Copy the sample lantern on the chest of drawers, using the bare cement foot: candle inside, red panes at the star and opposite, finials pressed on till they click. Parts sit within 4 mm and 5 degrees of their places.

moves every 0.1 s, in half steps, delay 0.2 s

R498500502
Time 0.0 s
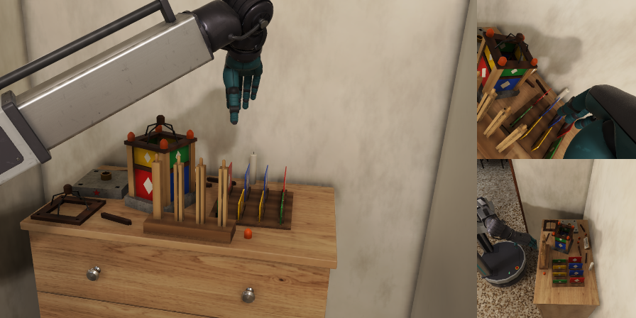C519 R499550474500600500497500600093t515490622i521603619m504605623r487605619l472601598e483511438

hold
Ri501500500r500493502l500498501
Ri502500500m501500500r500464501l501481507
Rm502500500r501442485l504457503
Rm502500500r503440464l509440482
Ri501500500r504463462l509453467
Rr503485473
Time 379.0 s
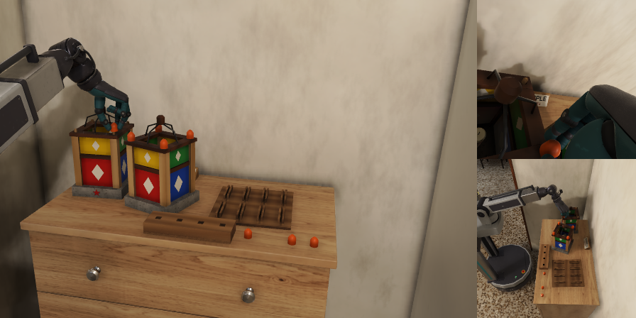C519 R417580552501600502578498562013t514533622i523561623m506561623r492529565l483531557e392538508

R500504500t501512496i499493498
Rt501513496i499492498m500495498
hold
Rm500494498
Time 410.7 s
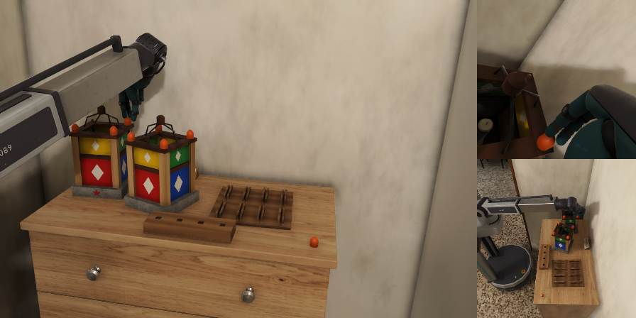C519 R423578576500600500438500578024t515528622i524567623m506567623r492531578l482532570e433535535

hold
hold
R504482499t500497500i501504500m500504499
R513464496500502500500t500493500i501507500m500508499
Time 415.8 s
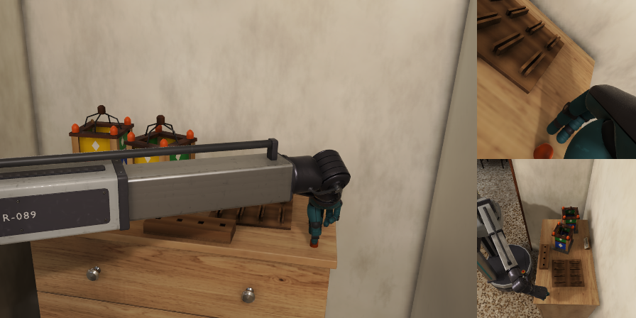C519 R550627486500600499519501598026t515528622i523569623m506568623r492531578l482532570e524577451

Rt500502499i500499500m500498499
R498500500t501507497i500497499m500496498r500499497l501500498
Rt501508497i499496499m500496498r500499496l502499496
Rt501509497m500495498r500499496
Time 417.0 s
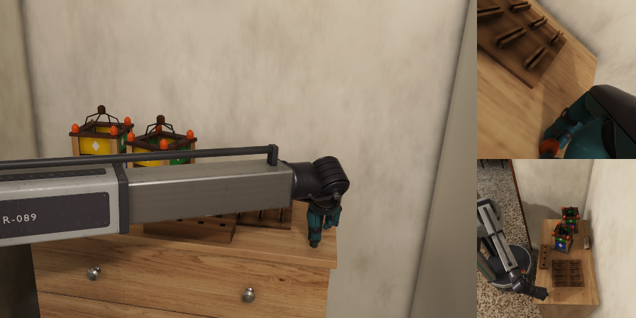C519 R550629486501600499519501598013t515534622i524562623m506561623r492529569l484530560e524579451

R491460508t500508497i500496499m500495498
R475442521500502500500i500497499m500496498
R456432536t501507497r500501497
R440432551500504500500
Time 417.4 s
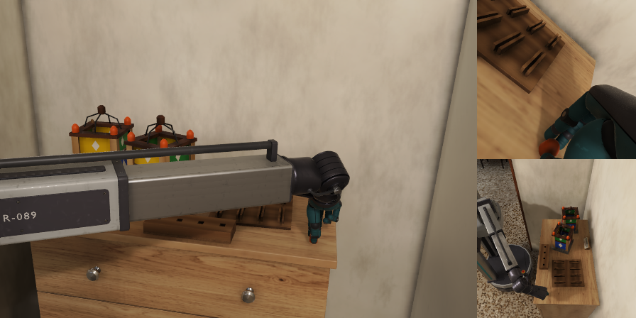C519 R549625487501600499519501598013t515534622i524562623m507561623r492528566l483531557e523575452

R431436559500504500500t501509497
R429440559500504502500t501512496i499495499m499494498
R429442557500504502500t501513496r499500499
R425442560500506500500t501513496i499494499m499493498
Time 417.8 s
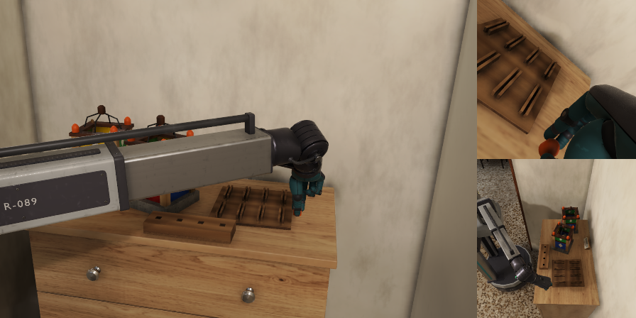C519 R538611496501600499521501598013t515533621i524562623m507561623r493529564l483531556e512563459

R425444560500506500500
R425444560t501512496
R425444560500504502500t501511497i499495499m500494498
R425446560500504502500t501509497i499496499m500495498
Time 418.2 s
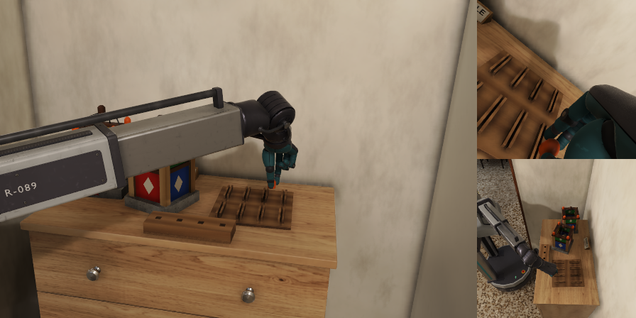C519 R523599508500600499525501597012t515534621i524562623m506561623r492529564l483531556e497553469

R425446558500504500500t501508497
R423448558500504500500i499497499m500496498
R421450560502506500500t501507498l500500502
R421454560500506502500
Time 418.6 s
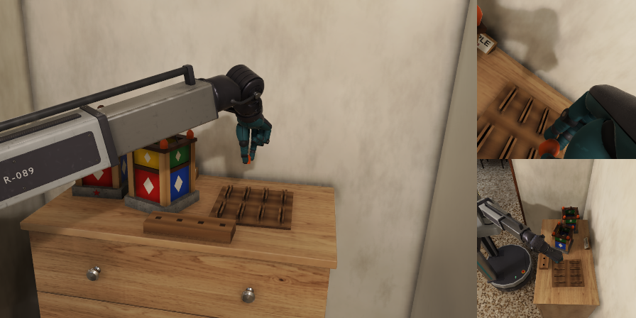C519 R507588520500600499528501596013t515533622i524562623m506561623r492529564l483531556e482543479

R419456561500504502500t501511497i499494499m500494498
R419458561500504500500t502514495i499493498m500493497l501500501
R417460561500504500500t501515495
R415464561500504502500t501514495l501500500
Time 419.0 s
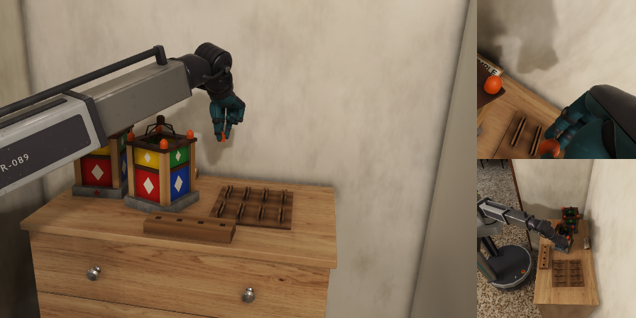C519 R490577532500600499532501595013t515534622i524562623m506561623r492529564l482531557e467534489

R415466561500504502500t501513495
R415470561500506500500
R413472562
R411474560502504500500
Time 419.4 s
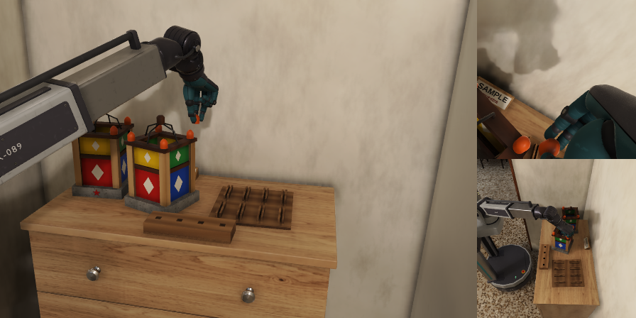C519 R472570545499600499535501594012t515534622i524562622m506561623r492529564l483531557e451528500

R411478558502504502500
R406482557500504502500
R406486555500504502500
R406490555500506500500
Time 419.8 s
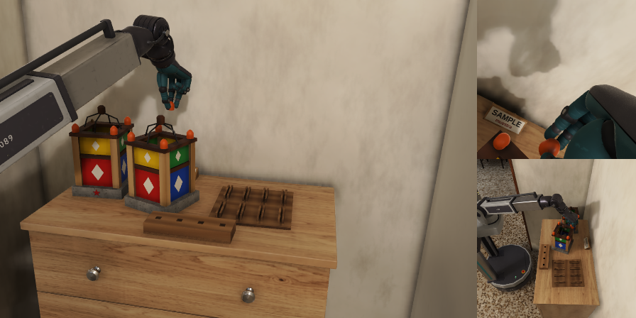C519 R454564557500600499539501592012t515534622i524562622m506561623r492529564l483531557e434523511

R406494553
R403498549500504500500
R402500545502504502500
R400506544502504502500
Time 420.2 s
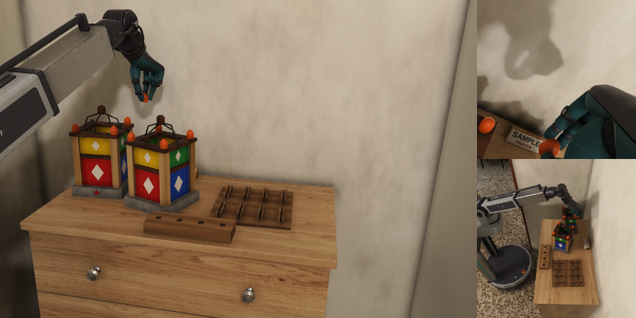C519 R433562569499600499542501591012t515534621i524562622m506561623r492529564l483531557e416521521

R401510539500504500500
R400518534500506500500
R401528527
R414546521500504502500
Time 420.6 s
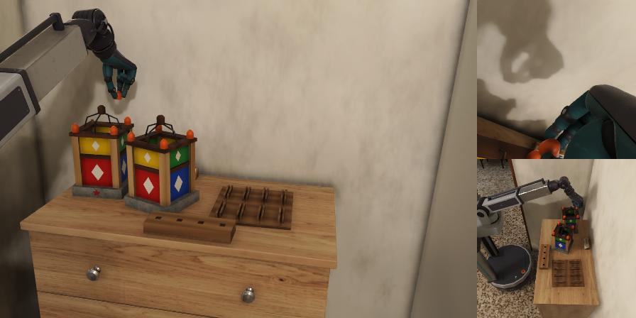C519 R412563578499600500545501589012t515534621i524562622m506561623r492529564l483531557e398522529

R434560516
R461556511
R485546505500500500500
R498526502
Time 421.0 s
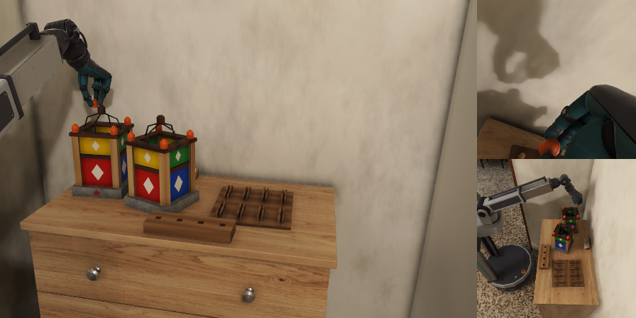C519 R394572582499600500548501588012t515534621i524562622m506561623r492529564l483531557e382529533

hold
hold
hold
hold
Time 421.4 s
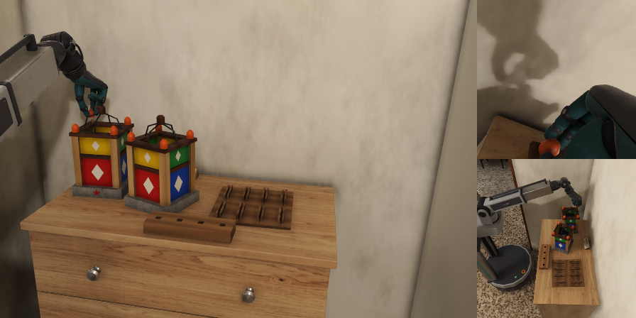C519 R392578583499600500548501588012t515534621i524562622m506561623r492529564l483531557e380535533

R502500500
R504500499
R504502499
hold
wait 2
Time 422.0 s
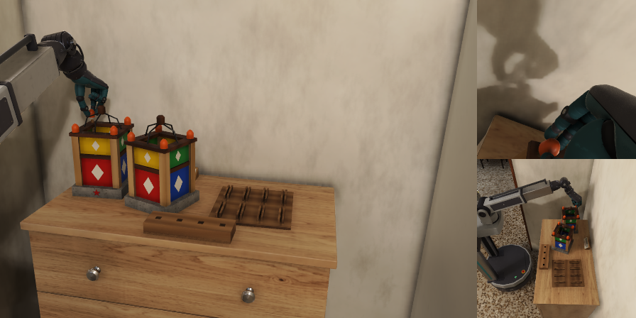C519 R392578583499600500548501588012t515534621i524562622m506561623r492529564l483531557e380535533

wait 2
R502502502
R502506502
R502508500
R500510500
R500510502
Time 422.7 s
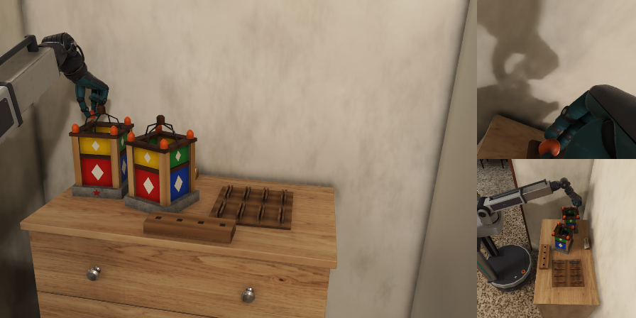C519 R392579583499600500548501588012t515534621i524562622m506561623r492529564l483531557e380535533

R500510502
R502508502
hold
hold
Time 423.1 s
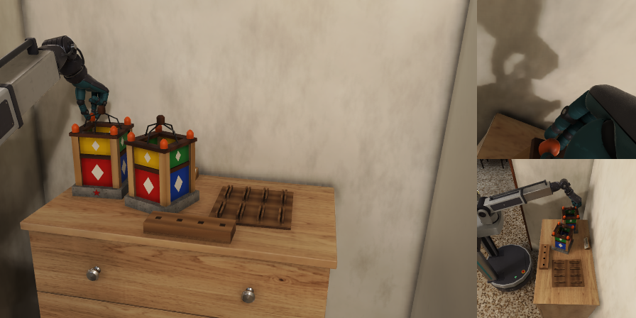C519 R392581583499600500548501588012t515534621i524562622m506561623r492529564l483531557e380537533

R500502500
hold
hold
hold
Rt500511497i499494499
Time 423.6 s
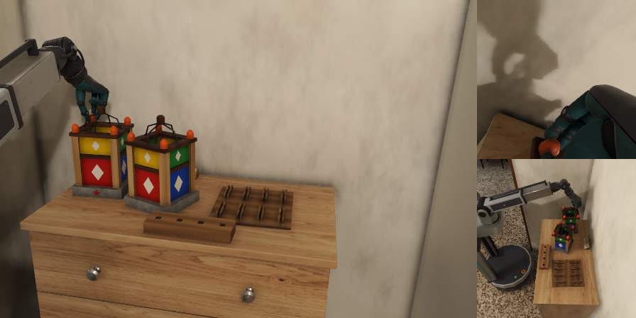C519 R392581583499600500548501588012t515534621i524562622m506561623r492529564l483531557e380538532

R500502502t500504499i500498500m500498499
Rt500499500i500500499m500501500r500499500l501500500
Ri500501500r501500500l501500500
R502500500m500501500r500501500l500500501
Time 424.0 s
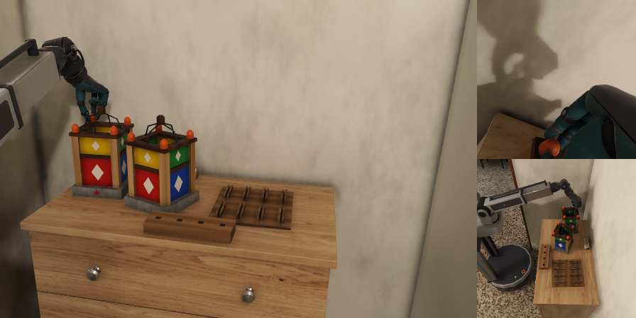C519 R392581583499600500548501588013t515534622i524562623m506561623r492529564l483531557e380538532

Rt500500499i500501500m500501500r500501500l499500500
Rt500498500i500503500m500503500r499500500l499500500
Rt500497500l501500500
Rl501500501
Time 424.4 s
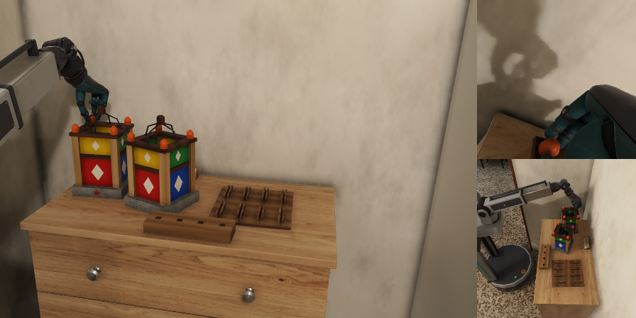C519 R392582583499600500548501588016t515532622i524564623m506563623r492529565l482531557e380538532

R500496502t500498500m500502500r500501506l500500506
R500492502r500501507l500500508
R500488502500500498500r500501504l500501510
R500484500499500496500r500501503l500501505
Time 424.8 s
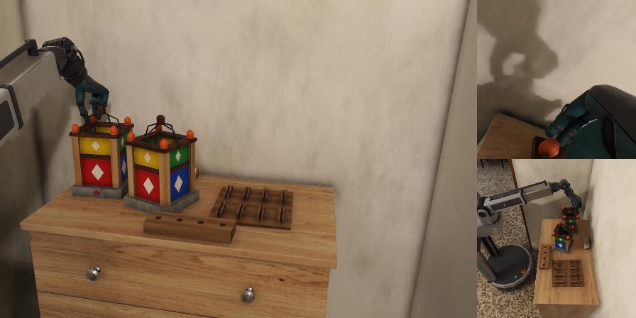C519 R392581583499600500548501588021t515530622i524566623m506565623r492529567l482531558e380538532

R495480493r500501503l500502504
R491482485r499501503l500501502
R491490481r499501503l500501502
R491500485l500500502
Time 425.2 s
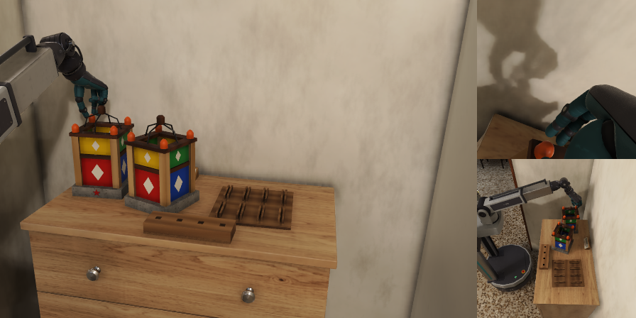C519 R392578582501600500548500588022t515529622i524566623m506567623r492531573l482532567e379535532

R495510493r500500502
R498516498
R500518502r500500501l501500501
R500522502m501501500l501500501
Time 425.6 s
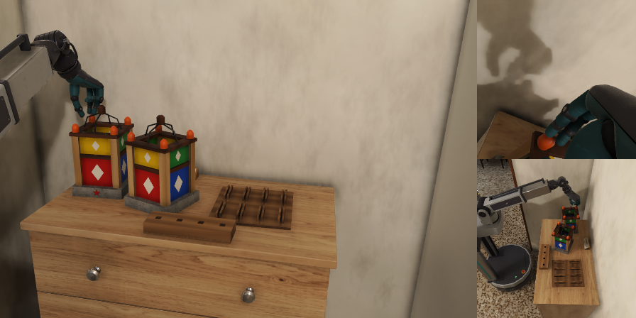C519 R390577579501600500548500588022t515529622i524567623m506566623r491532577l481532569e377535529

Ri499499500l501500501
R500514502m501503501
R500504502i498499500
R500492502i498498500
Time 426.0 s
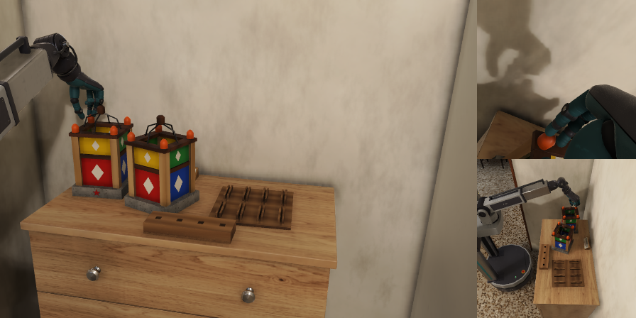C519 R390579579501600501548499588022t515529622i525567623m506565622r491532578l482532570e377536529

R500492502m502503501
Ri499498500m501502501
R500498502m500500501
Ri501501500
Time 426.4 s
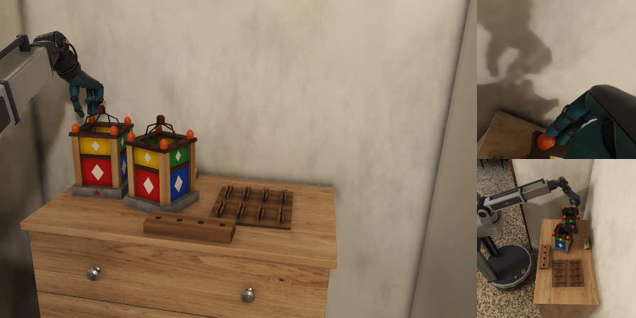C519 R390577579501600500548500588023t515529622i523566623m507567623r491532578l482532570e377535529

Ri501501500m499499500
hold
R502492500t500496500i500503500m500502499
R502476500t500493500i500507500m500506499
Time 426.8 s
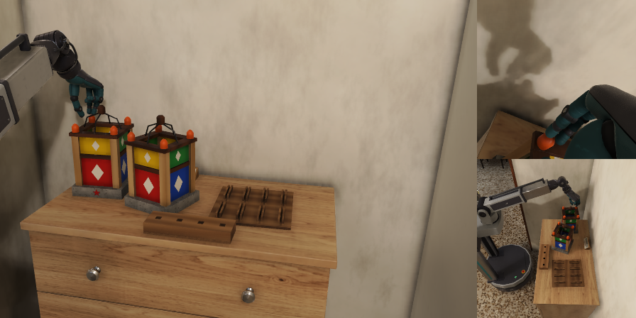C519 R390577579501600500548500588023t515529622i524566623m506567624r491532578l482532570e377534529

R501456494t500490501i500509500m500509500
R499438480t500489500i500510500m500511500
R495428460t500489500i500511500m500511500
R494428444t500491500i500509500m500509500
